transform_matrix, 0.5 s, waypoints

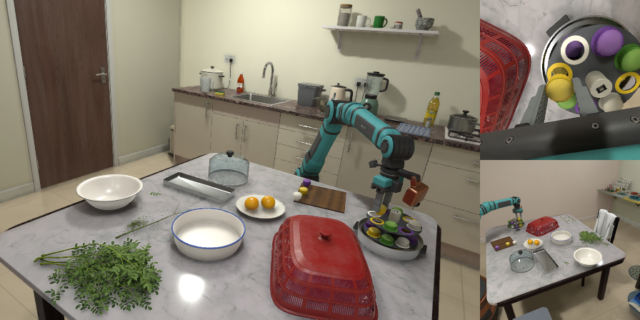R 748 541 155, 0 0 -100, -92 39 0, 38. Base. Camera 1876 662 654, -79 -51 -34, -57 82 9
matrix: -0.394 -0.919 0.004 0.748 -0.919 0.394 0.001 0.541 -0.002 -0.003 -1.000 0.155; gripper: 0.038
base: 0.000 0.000 0.000

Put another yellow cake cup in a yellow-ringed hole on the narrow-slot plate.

matrix: -0.394 -0.919 0.004 0.748 -0.919 0.394 0.001 0.540 -0.002 -0.003 -1.000 0.139; gripper: 0.037
